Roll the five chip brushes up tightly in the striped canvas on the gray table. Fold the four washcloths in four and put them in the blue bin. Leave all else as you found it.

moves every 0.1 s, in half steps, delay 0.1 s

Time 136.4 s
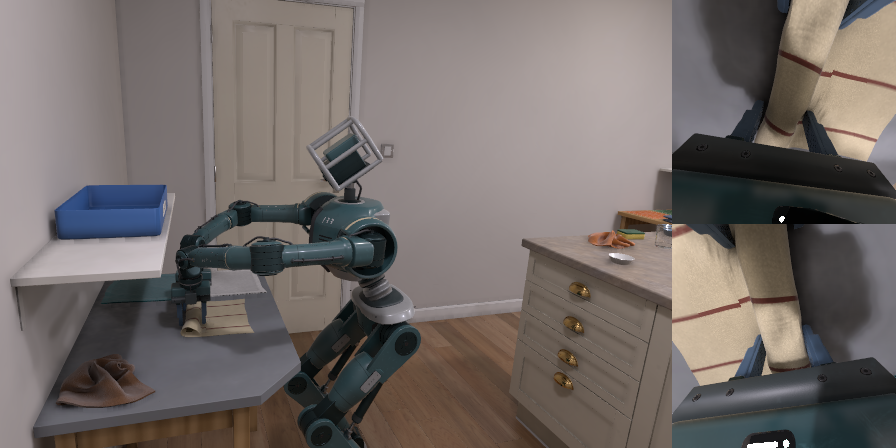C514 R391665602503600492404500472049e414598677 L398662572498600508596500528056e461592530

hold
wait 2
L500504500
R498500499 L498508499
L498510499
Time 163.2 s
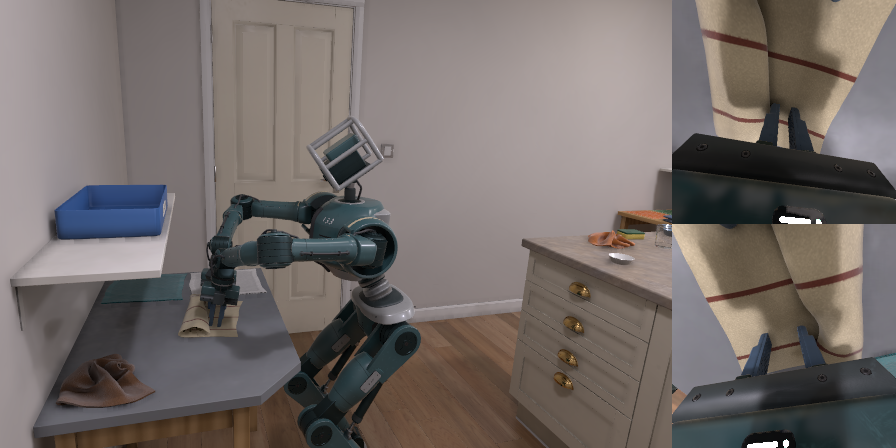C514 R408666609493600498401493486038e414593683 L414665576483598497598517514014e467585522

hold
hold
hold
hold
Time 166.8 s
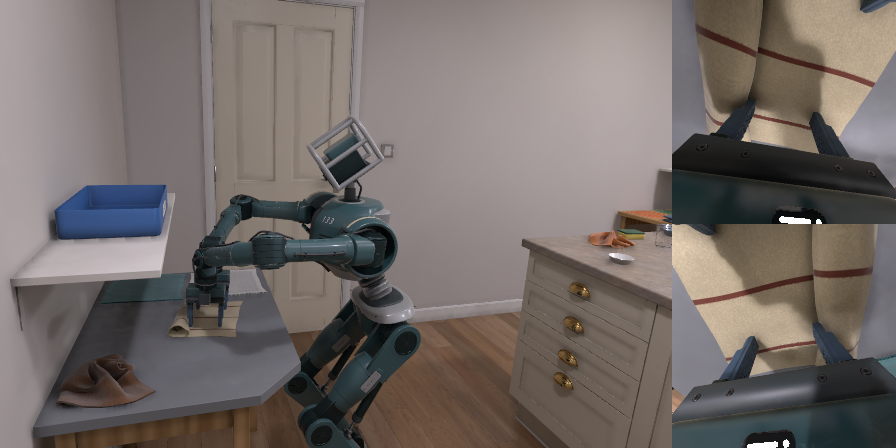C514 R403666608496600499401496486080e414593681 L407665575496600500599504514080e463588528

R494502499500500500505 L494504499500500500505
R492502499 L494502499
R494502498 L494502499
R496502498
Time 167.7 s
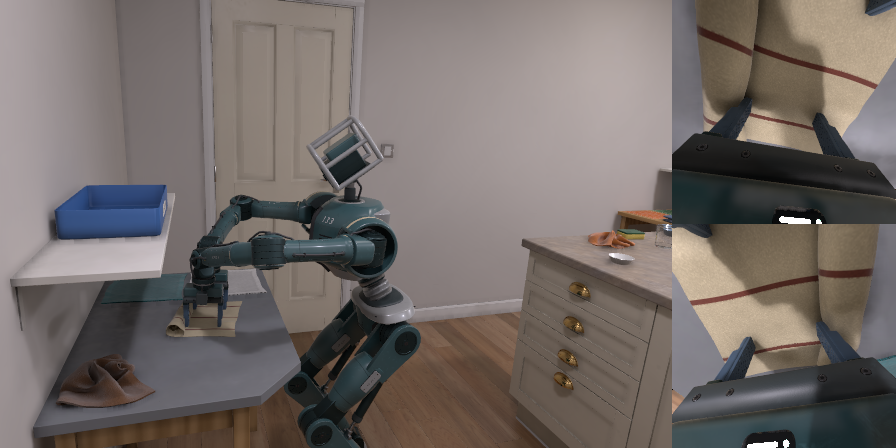C514 R402666608497600500401497486083e414593681 L405665574496600500599504514086e462588529

R509490504500500500483 L511490500500500500482
R522488514 L524488489501500498500
R537486526499500497481 L542486479502500496473
R542484533500500496500 L550484474502500496500
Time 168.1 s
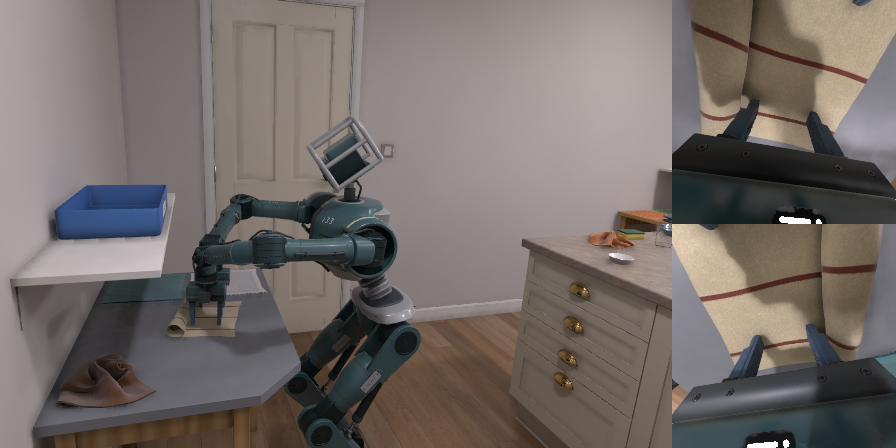C514 R405664609497600500401497486059e414592683 L409663574497600499599503514063e464587527

R542486535502500494485 L550486474500500496482
R539494532502500496500 L546494474
R534502532501500498490 L542502472501500498490e529490469
R534506532 L540504472
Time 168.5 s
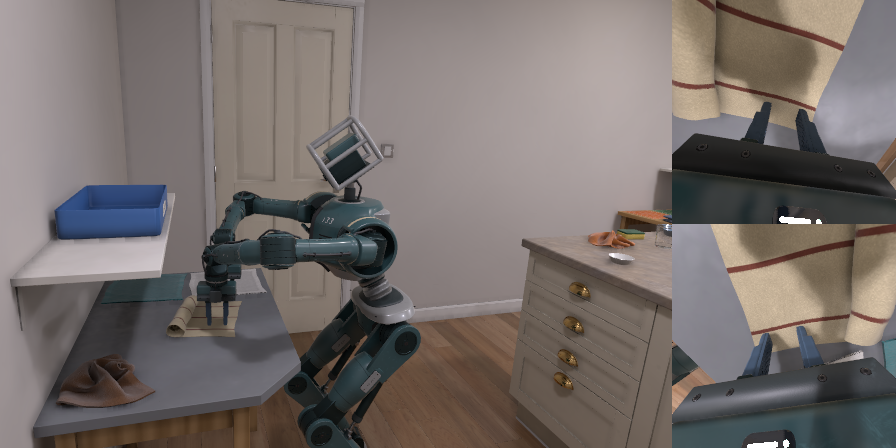C514 R413662616500600500401500486035e415591690 L419660568499600500599501514036e470584518

R531506529e506494527 L539504475
R518504519 L526504485
R506500507
hold
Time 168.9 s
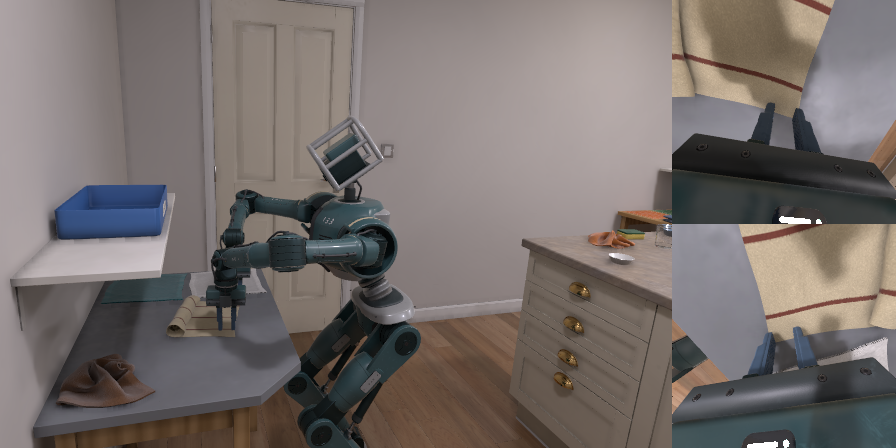C514 R419663622500600500401500486026e417591695 L427661564500600500599500514026e476583512

hold
R502506501 L503506499
R506514502 L505512498
R507516503 L507516499
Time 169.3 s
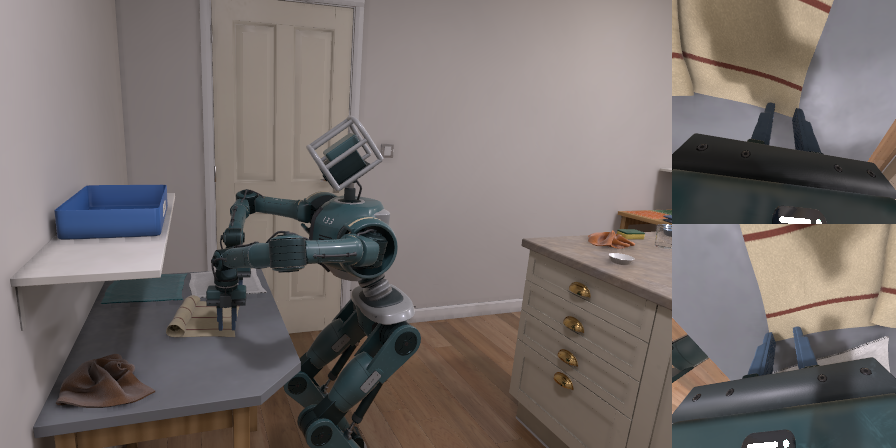C514 R420663622500600500401500486026e417591696 L427661563500600500599500514026e476583512

R507516503 L506516501
R504514500 L504516500
R503512499 L501512498
L500508500
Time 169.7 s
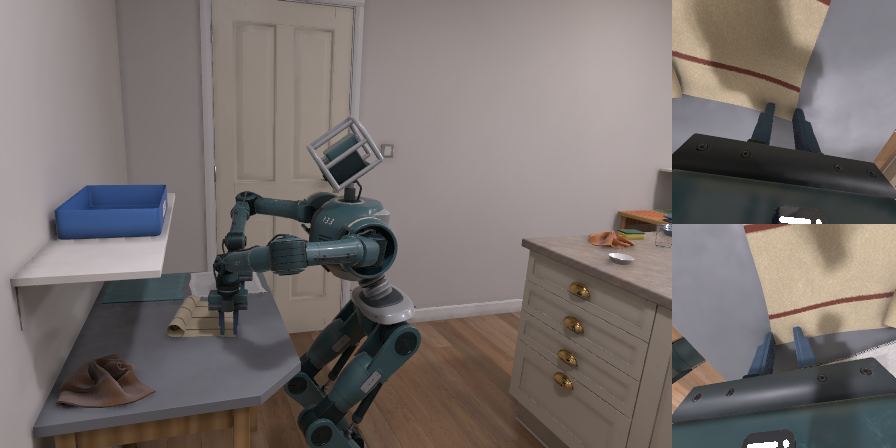C514 R421666623500600500401500486026e417592696 L428665563500600500599500514026e476585512

R500504500
hold
hold
R498504499500500500494 L498504499498502499494
R496504500 L496504500
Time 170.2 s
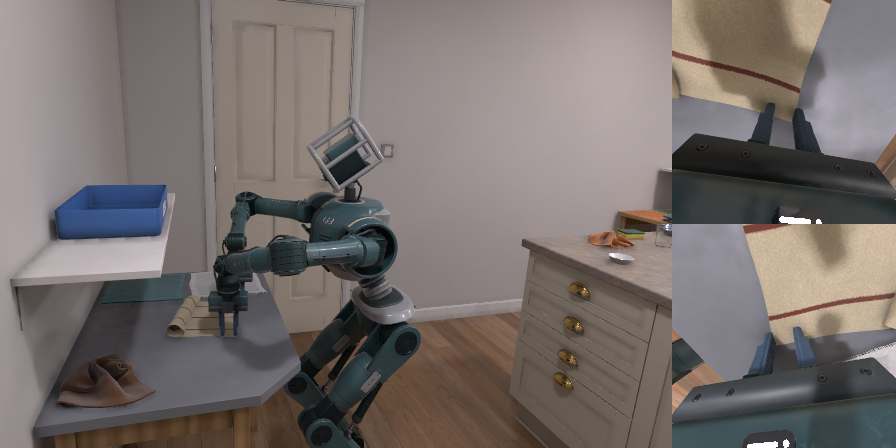C514 R421667622500600500401500486026e417593695 L428665563500600500599500514026e476585512

R494504499500500500495 L494504499500500500495
R494504499 L494504499
R494504499500500500494 L494504498501500498494
R494504499 L494504498
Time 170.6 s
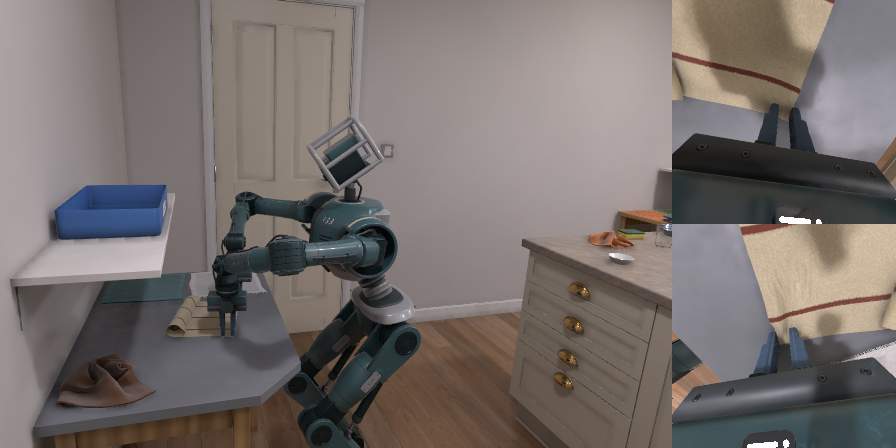C514 R420667622500600500401500486016e416593695 L427665563500600500599501514016e476586512

R492504499500500500496 L492504499500500500497
R490504498 L490504498
R492504499 L492504499500500500497
hold
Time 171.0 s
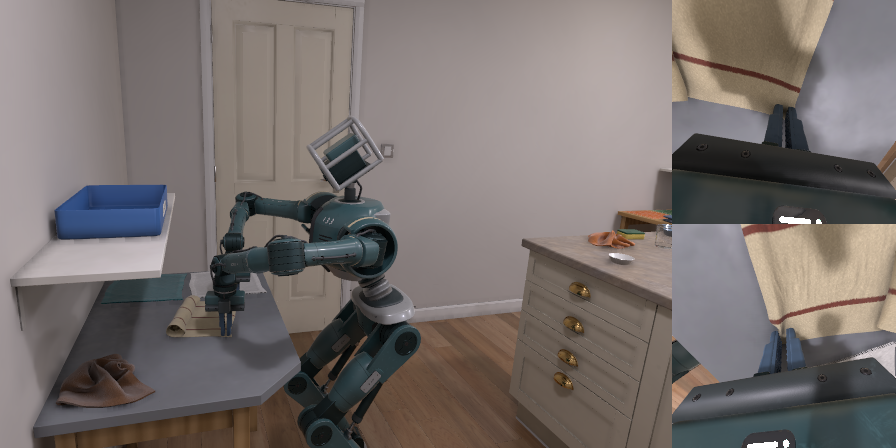C514 R419667622500600500401500486009e416593695 L426665563500600500599500514006e475586513

R499504502500500500497 L500504500
hold
hold
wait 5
L500496500
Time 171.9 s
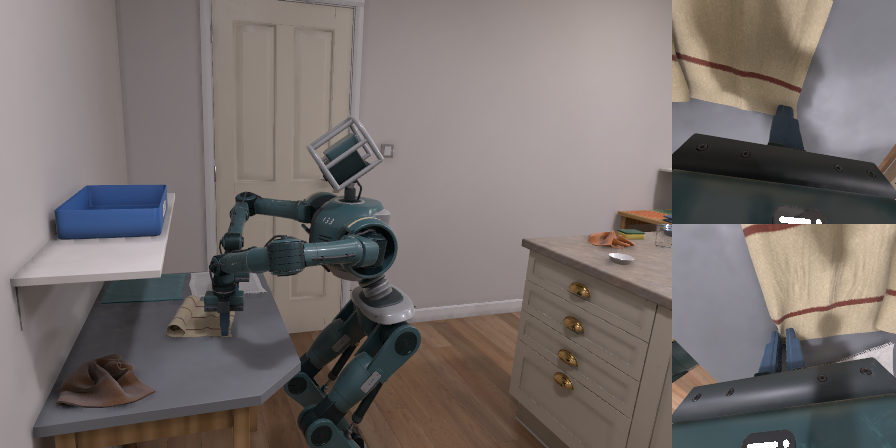C514 R418667622499600500401499486008e416593695 L425665563500600500599500514000e475586513

L497490501500500500511
hold
L496496500500500500523
L494498499
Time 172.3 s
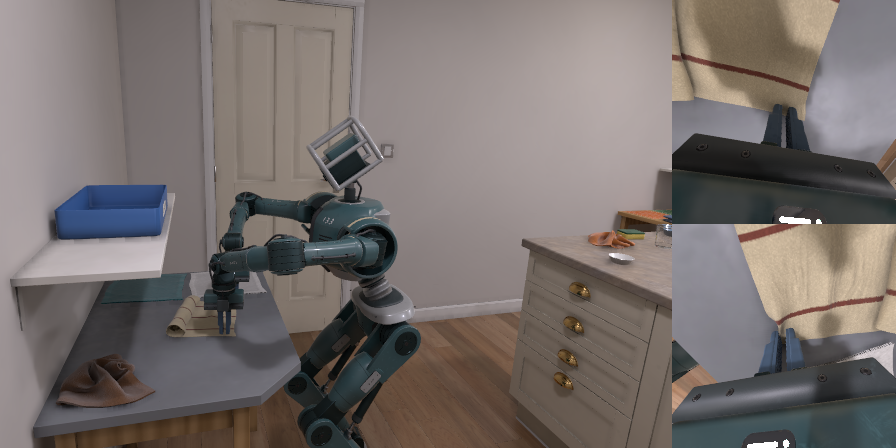C514 R418667622500600500401500486008e416593695 L425664563500600500599500514012e475585513

L494500499500500500517
L496502500
L496502500
L497504501
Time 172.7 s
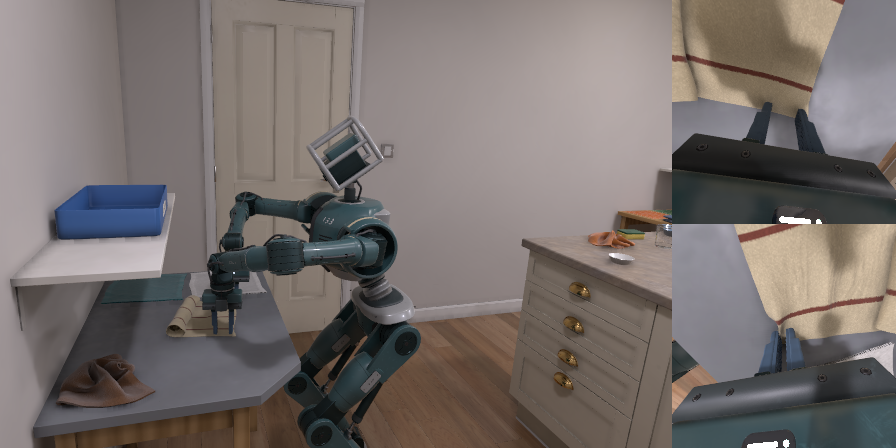C514 R418667622500600500401500486008e416593695 L424664563500600500599500514034e475586514

L500508500
L500510500
L500510500e496498505
hold
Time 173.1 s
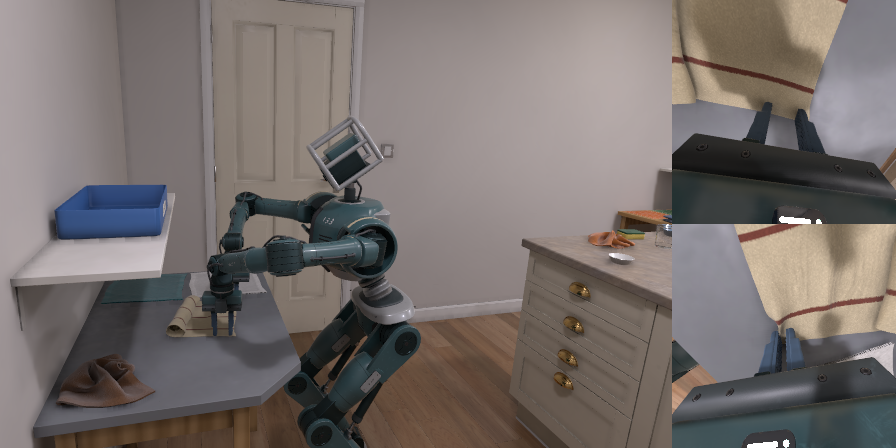C514 R418667622499600500401499486008e416593695 L424665563500600500599500514034e474586514

hold
R500504500501500498500
hold
hold
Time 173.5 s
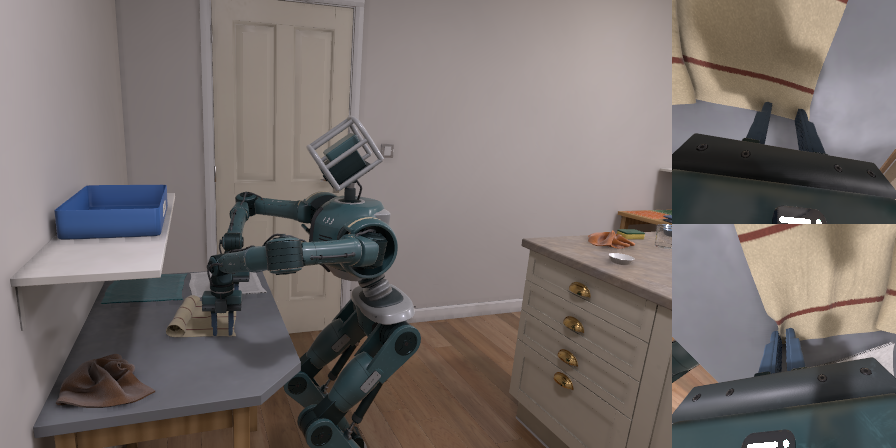C514 R418667622500600500401500486008e416593695 L424665563500600500599500514034e474586514

L498506499500500500495
L496506498
L494506498500500500495
L494506498
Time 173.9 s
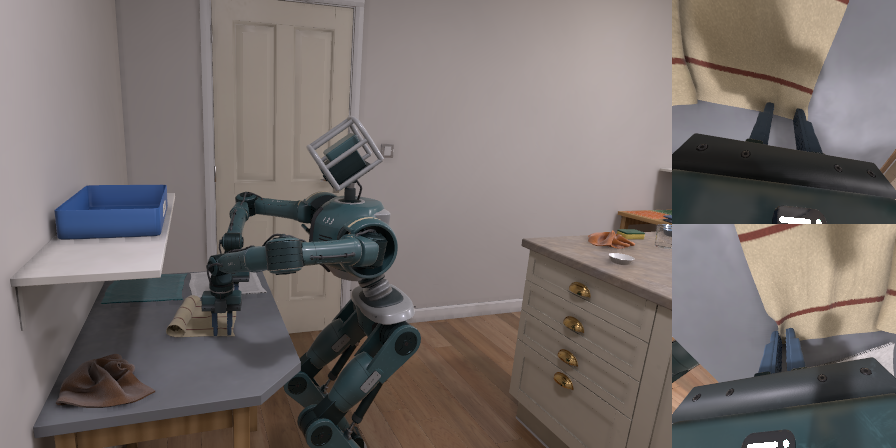C514 R418667622500600500401500486008e416593695 L423665563500600500599500514025e474586514

L494506498500500500496
L494506499500500500492
L494506499
L494506498500500500494
